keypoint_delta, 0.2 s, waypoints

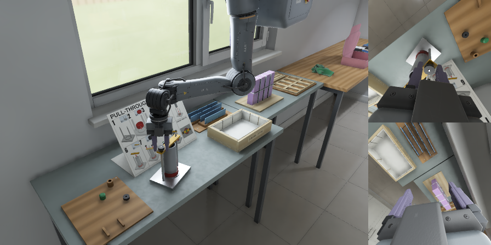R 290 394 1515, 0 100 0, -36 0 93, 94. L -102 614 858, 0 100 0, -100 0 0, 35. Base. Camera 799, -1 51 86, 100 2 0

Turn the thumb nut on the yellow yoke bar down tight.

R500500500 L500500500507500472493500526
